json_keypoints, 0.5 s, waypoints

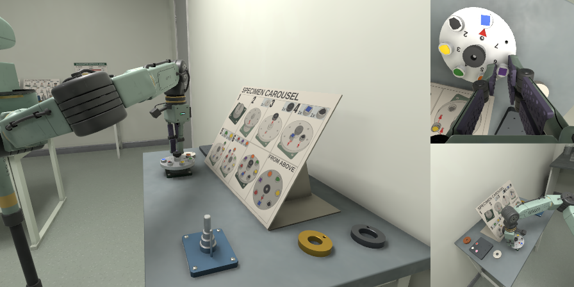R 652 48 69, 0 0 -100, -33 94 0, 16. Base. Camera 548 -728 308, 28 92 -28, 96 -29 -1
{"arm": {"points": [652.3, 48.0, 189.4, 657.6, 31.0, 69.4, 645.9, 64.7, 69.5]}, "base": [0.0, 0.0, 0.000]}

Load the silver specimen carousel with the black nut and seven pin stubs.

{"arm": {"points": [652.5, 48.5, 178.8, 656.8, 34.3, 58.8, 647.0, 62.5, 58.8]}}
